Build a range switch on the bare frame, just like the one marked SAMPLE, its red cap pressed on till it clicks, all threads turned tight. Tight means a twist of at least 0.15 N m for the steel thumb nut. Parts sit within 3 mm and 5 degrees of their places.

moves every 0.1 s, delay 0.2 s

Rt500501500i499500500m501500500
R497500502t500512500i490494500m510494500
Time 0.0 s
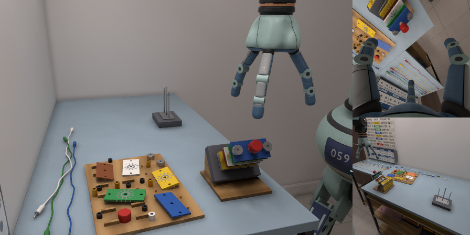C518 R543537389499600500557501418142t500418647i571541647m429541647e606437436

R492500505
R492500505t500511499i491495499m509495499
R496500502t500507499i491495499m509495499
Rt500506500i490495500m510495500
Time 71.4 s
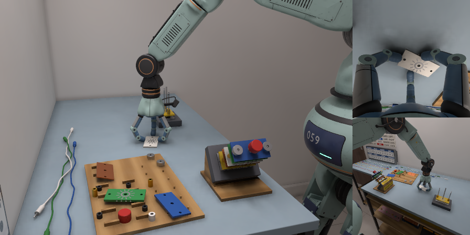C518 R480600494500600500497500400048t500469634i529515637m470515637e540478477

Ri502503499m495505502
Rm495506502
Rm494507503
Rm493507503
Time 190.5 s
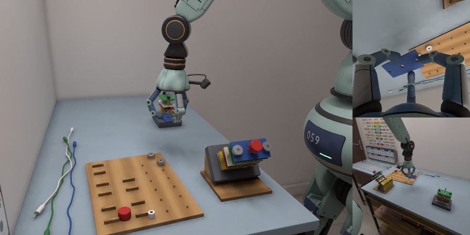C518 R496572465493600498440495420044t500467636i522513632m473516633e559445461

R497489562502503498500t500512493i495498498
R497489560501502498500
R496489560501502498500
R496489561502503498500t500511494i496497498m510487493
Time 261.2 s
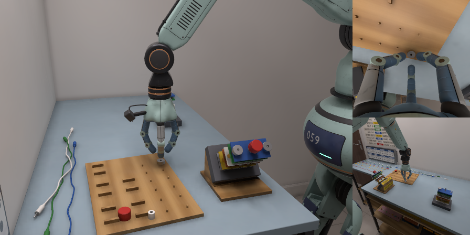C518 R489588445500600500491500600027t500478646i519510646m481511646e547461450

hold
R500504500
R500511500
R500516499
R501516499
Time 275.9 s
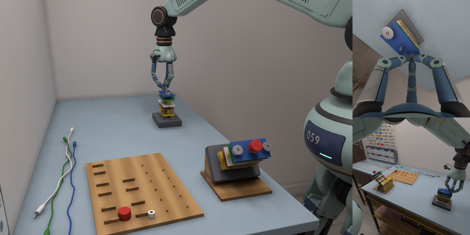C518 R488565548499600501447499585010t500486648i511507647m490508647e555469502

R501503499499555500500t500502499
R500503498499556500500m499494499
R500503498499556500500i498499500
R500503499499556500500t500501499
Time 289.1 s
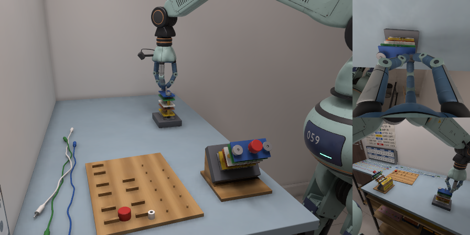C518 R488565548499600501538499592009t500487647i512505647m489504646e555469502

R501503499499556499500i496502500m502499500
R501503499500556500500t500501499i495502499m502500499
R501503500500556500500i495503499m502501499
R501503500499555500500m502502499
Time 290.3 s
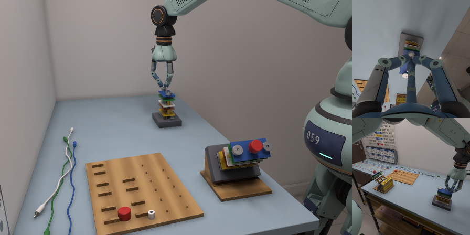C518 R488564548500600501600500510006t500488646i507508646m491506646e555469502

R500500500500446500500
R500500500500446500500
R500500500500445500500
R500500500500445500500
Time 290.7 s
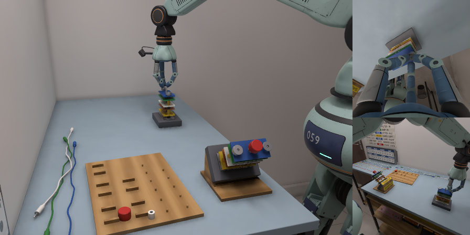C518 R488564548500600501561500580008t500488646i510506647m489506646e555469502

R500500500500445500500
R500500500500445500500
R500500500500446500500
R500500500500445500500
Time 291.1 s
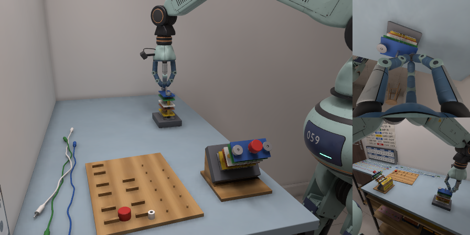C518 R488564548500600501482499598008t500488646i510506647m489506646e555469502

R500500500500445500500
R500500500501445500500
R500500500501446500500
R500500500500445500500
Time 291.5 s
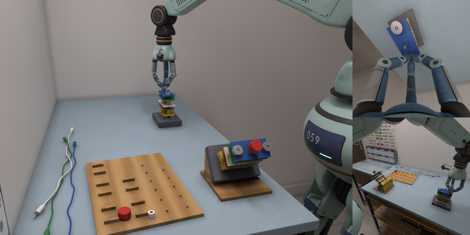C518 R488564548499600501410499544008t500488646i510506647m489506646e555468502

R500501500500446500500
R500501500500445500500
R500500500500445500500
R500500500501446500500
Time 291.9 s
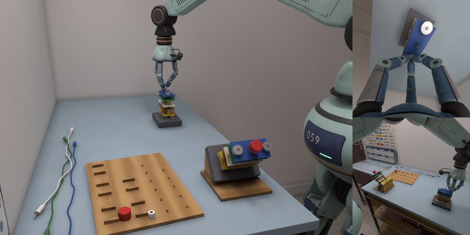C518 R488564548499600501404499472008t500488646i510506647m489506646e555468502

R500500500501446500500
R500500500501446500500
R500500500500445500500
R500500500500444499500
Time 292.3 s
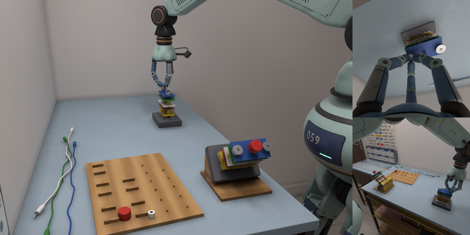C518 R488564548499600501465501406008t500488646i510506647m489506646e555468502

R501500500501446500500
R500501500501446500500
R500502500500450500500
R500503500500468500500
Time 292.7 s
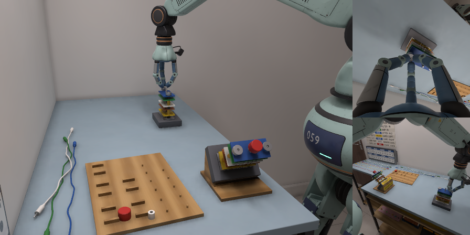C518 R488564548499600501537501407008t500488646i510506647m489506646e555468502

hold
hold
R500500500500500500500t500499501
hold
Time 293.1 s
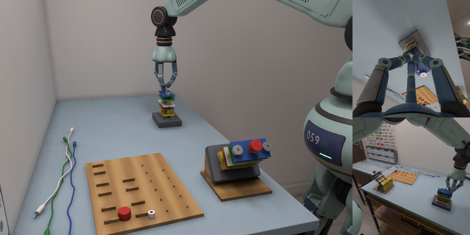C518 R488565548499600501569501428007t500489646i510506647m489506646e555469502

hold
R500502500
R500504500500504500500
R500504500500523500500
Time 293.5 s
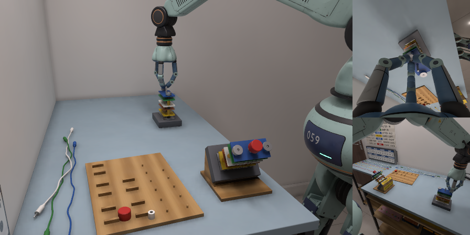C518 R488565548499600501569501428007t500489646i510506647m489506646e555469502

R500504500499544500500t500498501
R501504500499553500500
R501504500499555499500t500497501
R501504500499557499500
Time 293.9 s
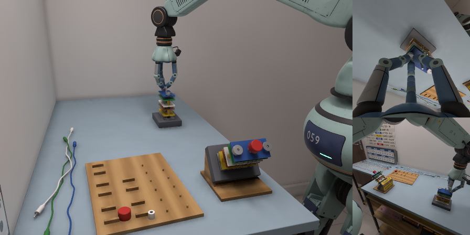C518 R488565548499600501523501403007t500490646i510506647m489506646e555469502

R501504500499556500500t500496502
R501503500499555500500m501500500
R501503499499555500500
R501503499499555500500t500495503
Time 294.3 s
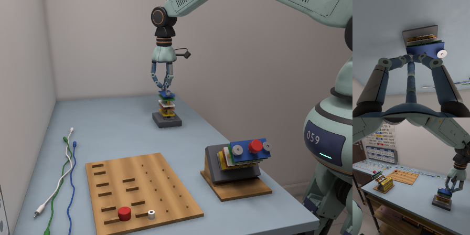C518 R488565548499600501451501413007t500490645i510506647m489506647e555469502

R501504500499555500500
R501504500499556499500t500494503
R501504499499555499500t500493503m502499499
R501504499499555500500
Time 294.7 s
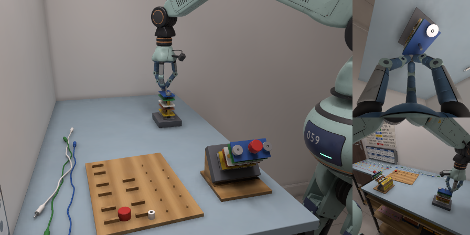C518 R488565548499600501403499478007t500491646i510506647m489507647e555469502

R501504499499556500500t500492504
R501504499499555500500t500491504
R501503499500555500500t500497501m502498499
R501503499500555500500t500503498m501497499
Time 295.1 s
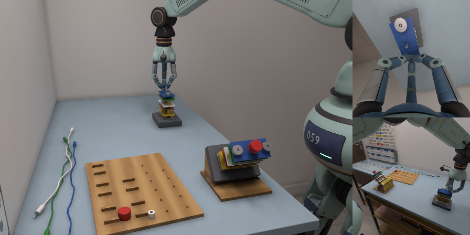C518 R488565548499600501418499557011t500485648i511506647m490508647e555469502

R501503500499555500500t500505498m501496500
R501503500499556500500t500504498m501496499
R501503499499556500500m501496499
R501503499499555500500m500496499
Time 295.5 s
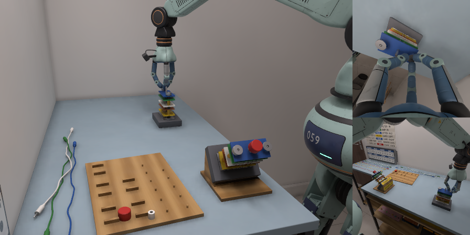C518 R488565548499600501487499599010t500486647i511506647m490507647e555469502

R501503499499555499500i498500499
R501503499499556499500
R500503499500555500500i497501499
R500503499500556500500
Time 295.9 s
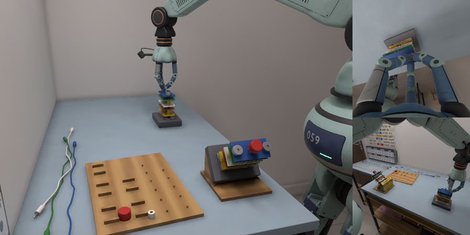C518 R488565548499600501564500577009t500488647i512505647m489504646e555469502

R501503499499555500500i496501500m501500500
R501503500499556500500
R501503500499552500500i495502500m501501500
R500501499500533499500t500501500
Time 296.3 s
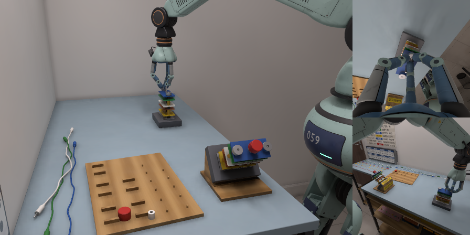C518 R488565548499600501600501505008t500488647i512505646m489504646e555469502

R500498499500509499500i496503499m502502500
R500497499500480500500i497503499
R500497500500457500500m500501500
R500499500500447500500i500499500
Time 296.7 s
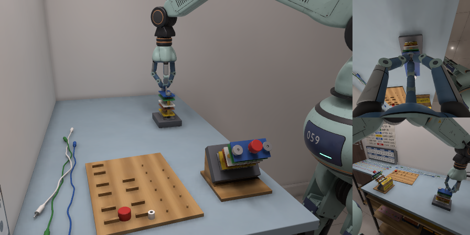C518 R488565548500600501596501472007t500488647i509507647m490505646e555469502

R500500500500445500500i502499500
R500500500500446500500
R500500500500447500500i502499500
R500500500500446500500
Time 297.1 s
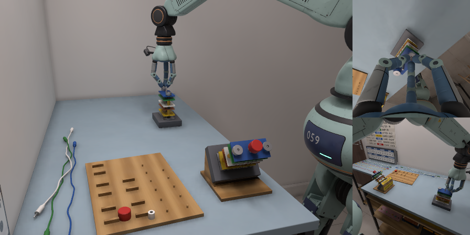C518 R488564548499600501587500548007t500488647i509507646m490506646e555468502

R500500500500446500500
R500500500501446500500
R500500500501445500500
R500500500500444500500
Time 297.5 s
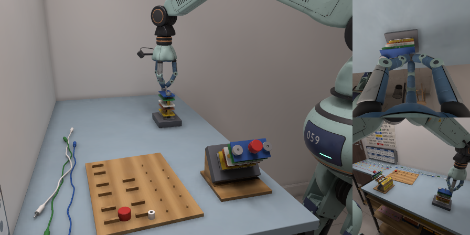C518 R488564548499600501525499597007t500488647i510506646m490506646e555469502

R501501500500445500500
R501501501500446500500
R500500500500446499500
R500500500501446499500
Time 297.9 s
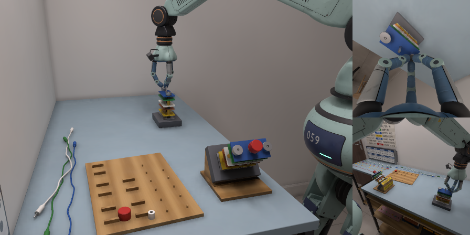C518 R488564548499600501436499576007t500488647i510506646m490506646e555468502

R500500500501445500500
R500500500500446500500
R500500500500446500500
R500500500500446500500
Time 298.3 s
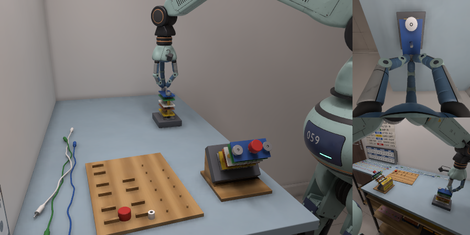C518 R488564548499600501401499515007t500488647i510506646m490506646e555468502

R500500500500445500500
R500502500500446500500
R500503500501449500500
R500501500501469500500
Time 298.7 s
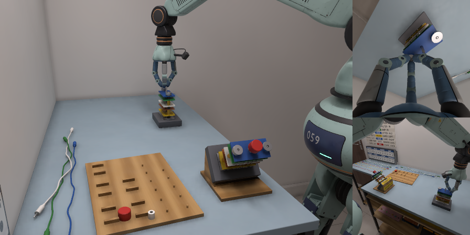C518 R488564548499600500422500437007t500488647i510506646m490506646e555469502

R500500500500489500500
hold
hold
hold
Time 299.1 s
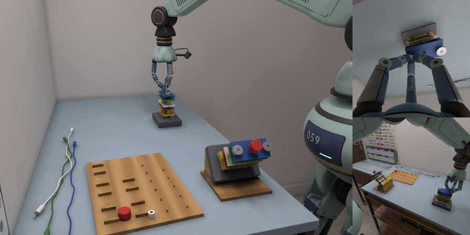C518 R488565548499600501451500413007t500488647i510506646m490505646e555469502

R500502500
R500504500500504500500
R500504500500522500500
R500505500500542499500
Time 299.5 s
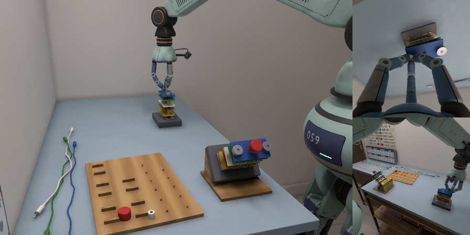C518 R488565548499600501449500414007t500488647i510506646m491505646e555469502

R501504500499552499500t500499500m497500502
R501504500499553500500
R501504500500553500500m496500502
R501504500499554499500
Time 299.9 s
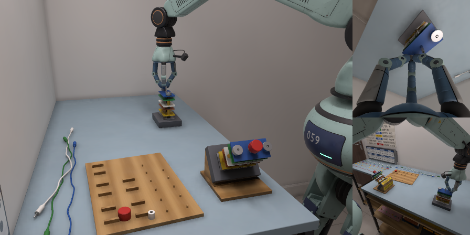C518 R488565548499600501409500459006t500488646i510506646m492507645e555469502

R501504500499554500500m495499502
R501504500499553500500m494498503
R501504500499553500500
R501504500499554499500m493498503
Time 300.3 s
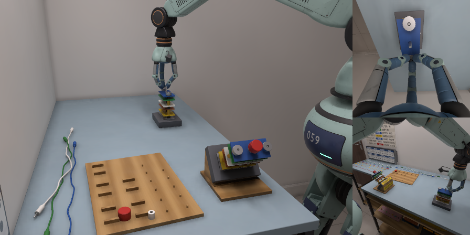C518 R488565548499600501412498547007t500488647i510506646m492507645e555469502

R502504499499555499500
R502504499499555500500m491498503
R502504499499553500500m491497504
R501504499499550500500i499500500m490497504
